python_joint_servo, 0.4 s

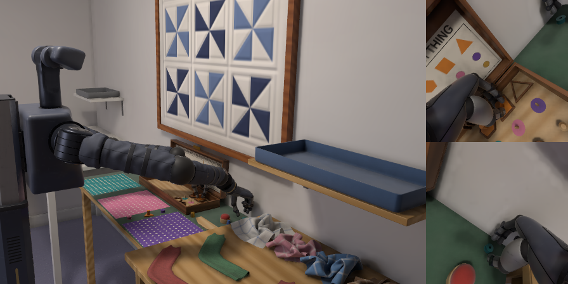R joints 75 32 -97 66 -136 39 -121, 727 -209 43, 14 0 -99, 99 2 14, 27, tips 15 26 125, 23 68 125, 6 68 125, -10 40 66, -21 39 60. L joints 60 17 -68 66 39 -56 35, 683 62 35, 0 0 -100, -97 26 0, 5, tips 16 -35 125, 23 -56 125, 6 -55 125, -10 -43 56, -22 -42 51. Torso joints 631. Base. Camera -215 -1473 705, 52 82 -23, 85 -53 1
right.servo_j([1.300, 0.557, -1.695, 1.155, -2.379, 0.678, -2.103])
right.gripper.move(0.027)
right.move_thumb(0.015, 0.026, 0.125)
right.move_index(0.023, 0.068, 0.125)
right.move_middle(0.006, 0.068, 0.125)
right.move_ring(-0.010, 0.040, 0.066)
right.move_little(-0.021, 0.039, 0.060)
left.servo_j([1.041, 0.302, -1.191, 1.152, 0.679, -0.984, 0.610])
left.gripper.move(0.005)
left.move_thumb(0.016, -0.035, 0.125)
left.move_index(0.023, -0.056, 0.125)
left.move_middle(0.006, -0.055, 0.125)
left.move_ring(-0.010, -0.043, 0.056)
left.move_little(-0.022, -0.042, 0.051)
torso.move(0.631)
base.move(0.000, 0.000, 0.000)

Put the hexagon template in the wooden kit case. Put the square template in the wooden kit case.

left.servo_j([1.039, 0.294, -1.188, 1.143, 0.655, -0.993, 0.646])
left.gripper.move(0.000)
left.move_thumb(0.016, -0.046, 0.122)
left.move_index(0.023, -0.050, 0.123)
left.move_middle(0.006, -0.049, 0.122)
left.move_ring(-0.010, -0.043, 0.055)
left.move_little(-0.021, -0.042, 0.051)
